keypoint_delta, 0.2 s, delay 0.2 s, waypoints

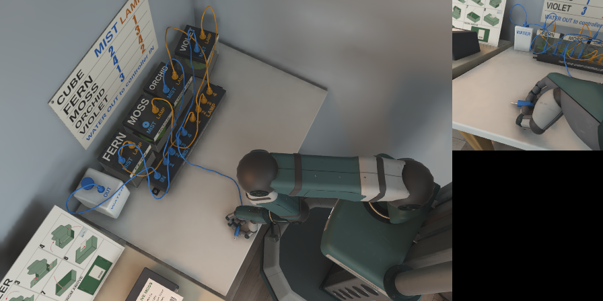R 56 1365 257, -33 85 -42, -80 -3 59, 5, tips 19 32 106, 18 60 108, 6 43 74. Base. Camera 1361, 1 93 37, 100 -2 0

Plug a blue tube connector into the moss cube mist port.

R500502500496500503504500498t501516492i503483490m500500495 B500500500
